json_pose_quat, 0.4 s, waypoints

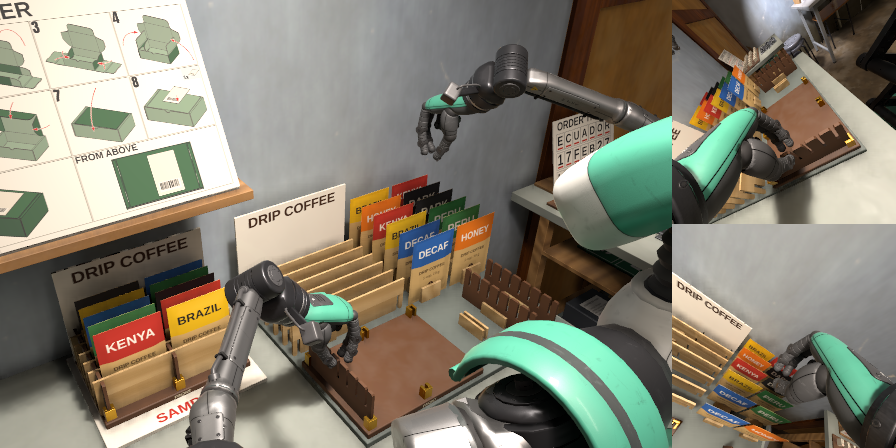R 590 -155 315, 14 0 -99, 99 -1 14, 9, tips 15 35 124, 24 59 126, 6 59 126, -10 40 66, -21 40 59. L 438 161 99, -3 -13 -99, -2 99 -13, 10, tips 15 -34 124, 23 -59 126, 7 -59 125, -10 -41 62, -21 -38 58. Base. Camera -143 596 784, 69 -50 -52, -58 -81 2
{"right": {"position": [0.590, -0.155, 0.315], "rotation": [0.050, 0.707, 0.703, 0.050], "gripper": 0.009, "thumb": [0.015, 0.035, 0.124], "index": [0.024, 0.059, 0.126], "middle": [0.006, 0.059, 0.126], "ring": [-0.010, 0.040, 0.066], "little": [-0.021, 0.040, 0.059]}, "left": {"position": [0.438, 0.161, 0.099], "rotation": [0.014, 0.009, -0.998, 0.063], "gripper": 0.010, "thumb": [0.015, -0.034, 0.124], "index": [0.023, -0.059, 0.126], "middle": [0.007, -0.059, 0.125], "ring": [-0.010, -0.041, 0.062], "little": [-0.021, -0.038, 0.058]}, "base": [0.000, 0.000, 0.000]}

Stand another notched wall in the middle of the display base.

{"right": {"position": [0.590, -0.155, 0.316]}, "left": {"position": [0.436, 0.123, 0.149], "rotation": [0.019, 0.009, -0.998, 0.063], "index": [0.023, -0.059, 0.125], "ring": [-0.010, -0.039, 0.065], "little": [-0.021, -0.038, 0.059]}}
